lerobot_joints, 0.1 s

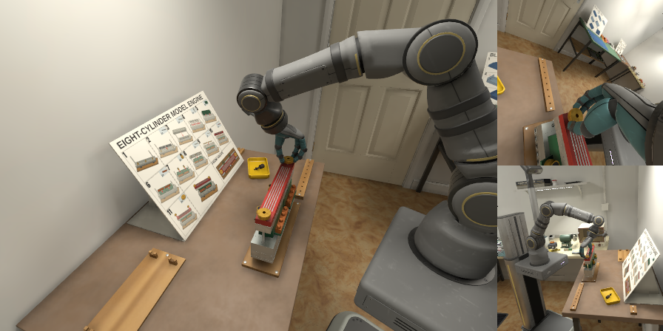R joints -4 28 16 87 -29 96 146, 448 30 171, 2 1 -100, -52 -85 -2, 21, tips 11 22 104, 20 56 105, 5 57 104. Torso joints 536. Base. Camera 151 532 521, 55 -63 -54, -76 -65 -1
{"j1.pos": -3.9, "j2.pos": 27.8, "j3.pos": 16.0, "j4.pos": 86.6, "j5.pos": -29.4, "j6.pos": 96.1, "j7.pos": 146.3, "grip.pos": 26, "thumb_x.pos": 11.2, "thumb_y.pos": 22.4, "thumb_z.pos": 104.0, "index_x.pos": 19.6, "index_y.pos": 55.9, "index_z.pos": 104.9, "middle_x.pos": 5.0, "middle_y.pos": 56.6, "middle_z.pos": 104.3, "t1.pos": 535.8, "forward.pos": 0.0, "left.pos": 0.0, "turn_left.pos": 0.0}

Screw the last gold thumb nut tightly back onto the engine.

{"j1.pos": -3.4, "j2.pos": 35.5, "j3.pos": 11.7, "j4.pos": 74.7, "j5.pos": -16.7, "j6.pos": 106.3, "j7.pos": 164.7, "grip.pos": 9, "thumb_x.pos": 11.2, "thumb_y.pos": 25.4, "thumb_z.pos": 103.5, "index_x.pos": 19.6, "index_y.pos": 55.4, "index_z.pos": 104.9, "middle_x.pos": 5.0, "middle_y.pos": 56.2, "middle_z.pos": 104.4, "t1.pos": 535.9, "forward.pos": -0.1, "left.pos": -0.1, "turn_left.pos": 0.0}
